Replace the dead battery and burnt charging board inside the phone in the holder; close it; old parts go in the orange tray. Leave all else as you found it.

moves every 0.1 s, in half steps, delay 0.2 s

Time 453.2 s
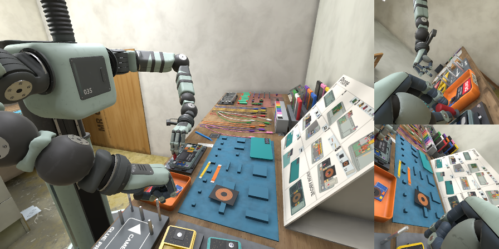C522 R482571326519598510587479545000t518537568i515539604m505536563r491534556e404480295 L485582392485584448516554583005t512470605i520452605m505453605r491464547e492513493

hold
L500498502
hold
L500496500
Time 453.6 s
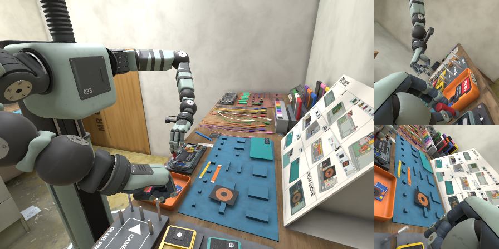C522 R482571326519598510587479544000t518537568i515539604m505536563r491534556e404480295 L485581392486585450516552584005t512470605i520451605m505452605r491464547e492513492

L507492496504500499500
L519488492509502496500
L539490481519504494500
L557494471529506491500
L566496464532508489500
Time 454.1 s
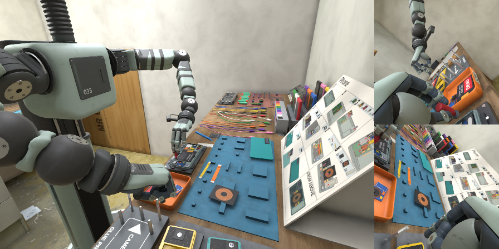C522 R482571326519598510587479545000t518537568i515539604m505536563r491534556e404480295 L488580390487588454518548586005t512470605i520451605m505452605r491464547e494508488

L568498464532508489500
L562502467530506489500t500490497i499507497m500504498
L553506473529504491500t501488496i498508497
L533514484519502494500m500505498
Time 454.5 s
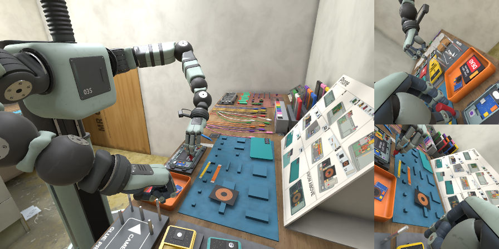C522 R482571326519598510587479544000t518537568i515539604m505536563r491534556e404480295 L503580384492597476526526593005t512470605i520452605m505452605r491464547e497499471

L513520493t501489496i498507497m500504498
L502516502t501490497i499506498
Lt501491498m500503499
Li499505498
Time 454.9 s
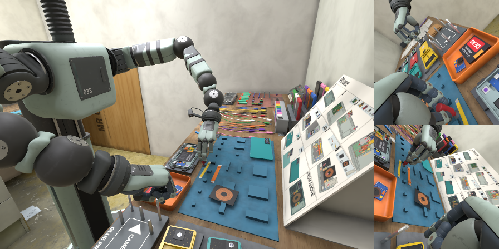C522 R482571326519598510587479544000t518537568i515539604m505536563r491534556e404480295 L509583381495599487528514595005t512470605i519452605m506452605r491464547e497499463

Lt501491497
L498500500
L500510500502502498500
L500518500503502497500
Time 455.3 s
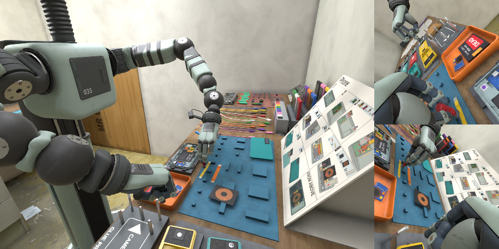C522 R482571326519598510587479545000t518537568i515539604m505536563r491534556e404480295 L509584381495599487528514595005t512470605i520452605m506452605r491464547e497499463

L500520500
L498518502502500500500
hold
hold
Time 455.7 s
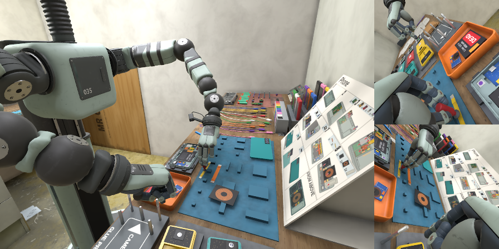C522 R482571326519598510587479544000t518537568i515539604m505536563r491534556e404480295 L510587380496599489529512595005t512470605i520452605m506452605r491464547e498501461

L498494502t502491497i499507498m499504498e501508504
L498486502t502489497m499505498e500498508
L498476502t502490497m500504498
L498472502t501492498i498506498
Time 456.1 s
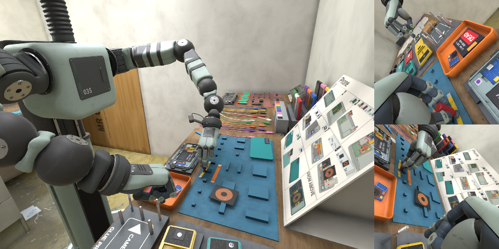C522 R482571326519598510587479544000t518537568i515539604m505536563r491534556e404480295 L510587380496599489529512595005t512469605i520452605m505452605r491464547e498501462

L497480503m500503499
hold
Lt502491497i499505498
hold
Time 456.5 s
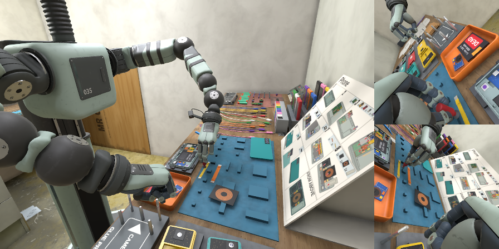C522 R482571326519598510587479545000t518537568i515539604m505536563r491534556e404480295 L509583380496599489529512595005t512470605i520452605m506452605r491464547e497499463

hold
hold
L497508503500500498500
L494516501499498496500
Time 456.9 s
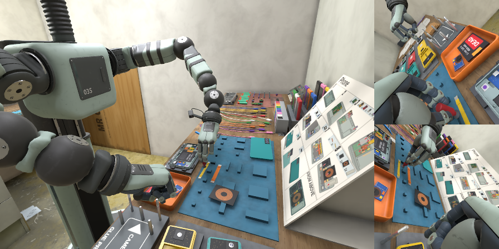C522 R482571326519598510587479544000t518537568i515539604m505536563r491534556e404480295 L510583380496599489529512595005t512470605i520452605m505452605r491464547e497499463

L494518501
L496516501500498498500
L498514502
L498510502
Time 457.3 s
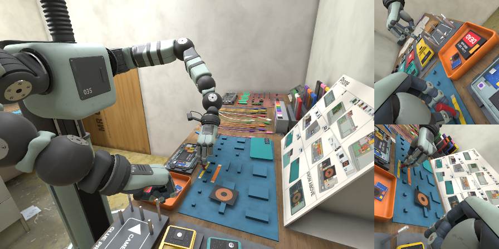C522 R482571326519598510587479544000t518537568i515539604m505536563r491534556e404480295 L509586380498599489528511595005t512470605i520452605m505452605r491464547e497500462

L498506502
L498504502t501490497i498506497m500504498
L498498502t501489496i498507497
L498492502t501488496
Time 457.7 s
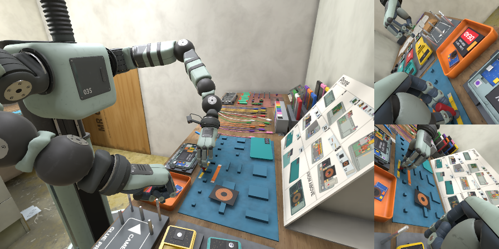C522 R482571326519598510587479545000t518537568i515539604m505536563r491534556e404480295 L509588380498599489527512595005t512470605i520452605m505453605r491464547e498501462

L498486502t502488496
L498482502t501492498i499506499m500503499
L498480502
L498478502i499506498
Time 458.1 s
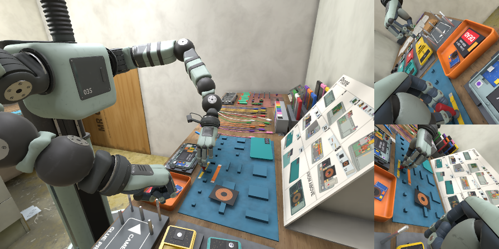C522 R482571326519598510587479544000t518537568i515539604m505536563r491534556e404480295 L509586380498599489527511596005t512469604i520452605m506452605r491464547e497500463

hold
L498494502
hold
hold
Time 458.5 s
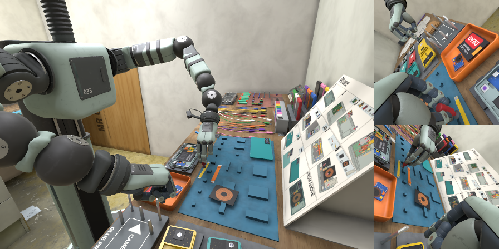C522 R482571326519598510587479544000t518537568i515539604m505536563r491534556e404480295 L509583380498599489527511596005t512470605i520452605m506452605r491464547e497498463

L498508502
L496516501
L496520501
L498516500
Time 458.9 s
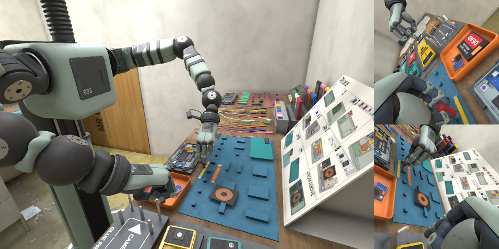C522 R482571326519598510587479544000t518537568i515539604m505536563r491534556e404480295 L509585380498599489527511596005t512470605i520452605m506452605r491464547e497499463

L500514502500500500500
L498512502
Lt502491497
hold
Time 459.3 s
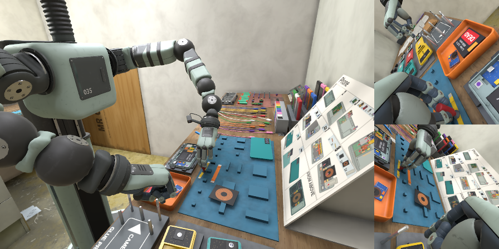C522 R482571326519598510587479544000t518537568i515539604m505536563r491534556e404480295 L509588380498599489527511595005t512470605i520452605m506452605r491464547e498501462

L498500502t503489496m499504498
L498492502t503488496i498507497
L498486502t502487496m500505498
L498482502t501492498i498506498m500503499
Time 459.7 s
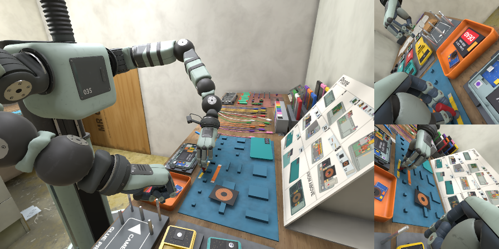C522 R482571326519598510587479544000t518537568i515539604m505536563r491534556e404480295 L509588380498599489527511596004t513469604i520452605m505453605r491464547e497501462

L497480503
L498478502
L498486502
L498494502
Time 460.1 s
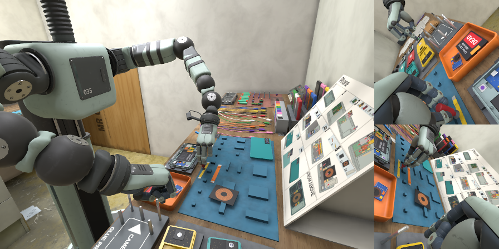C522 R482571326519598510587479545000t518537568i515539604m505536563r491534556e404480295 L509584380498599489527511596005t512470605i519452605m505453605r491464547e497498462

hold
hold
L498508502502500500500
L498518502
L498520502502498500500
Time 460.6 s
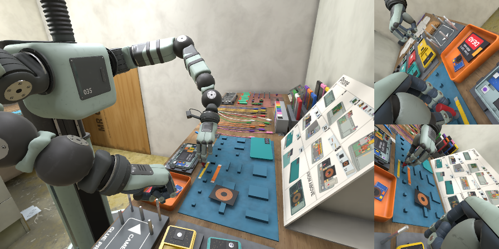C522 R482571326519598510587479544000t518537568i515539604m505536563r491534556e404480295 L509583380498599489527511596005t512470605i519452605m505453605r491464547e497498462

L500518502
L498514502
L498512502
L498508502
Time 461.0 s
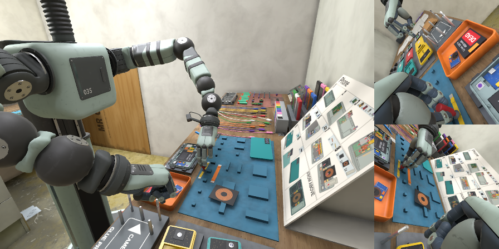C522 R482571326519598510587479544000t518537568i515539604m505536563r491534556e404480295 L509588380498600491527510596005t512470605i519452605m505453605r491464547e497500461

L498506502t501490497
L498500502t501488496i499507497m500503498e500506502
L499494504t501487496m500504498e501506504
L499488504
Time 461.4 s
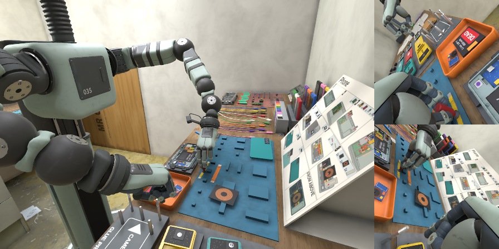C522 R482571326519598510587479544000t518537568i515539604m505536563r491534556e404480295 L509588380498600490527510596005t512470605i519452605m505453605r491464547e497500461

L497482503t501491497i499505498m500503499
L496478501
L498476502i499506498
L500484502
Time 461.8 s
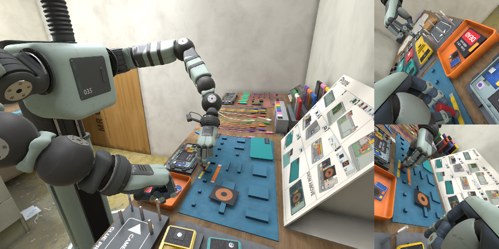C522 R482571326519598510587479545000t518537568i515539604m505536563r491534556e404480295 L509586380498600491527510596005t512469605i520452605m505452605r491464547e497499462

hold
hold
L499508504498504500500
L499516504496506499500
